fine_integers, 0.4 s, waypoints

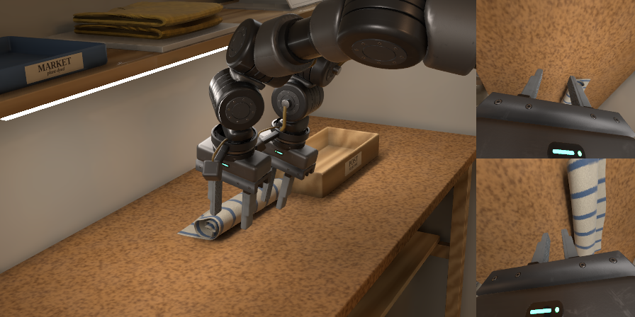R 644 -64 60, 24 -9 -97, 91 -33 26, 24. L 675 127 111, 13 -20 -97, 92 -33 19, 50. Base. Camera 407 1096 560, 24 -91 -33, -97 -24 -4
64352,-6429,5981,23886,16787,2189,2381,67549,12696,11082,23905,16523,-78,5003,0,0,0

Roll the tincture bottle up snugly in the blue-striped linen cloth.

66565,-7201,4957,23887,16788,2186,2381,67603,12716,11028,23905,16527,-83,5003,24,0,-3
